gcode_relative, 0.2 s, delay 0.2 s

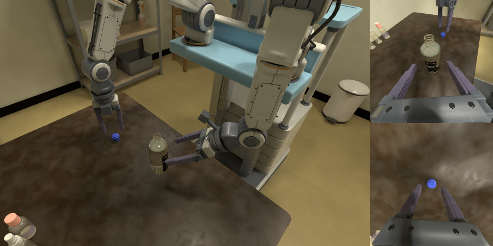R 731 -180 58, 0 0 -100, -87 49 0, 52. L 669 91 111, 39 -71 -58, -87 -49 0, 80. Camera 952 392 604, -54 -50 -67, -70 71 3

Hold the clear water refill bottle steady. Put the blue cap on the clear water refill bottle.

T1 G91 G1 X-0.2 Y0.1 Z-13.4
T2 G91 G1 X8.5 Y-15.6 Z-13.0
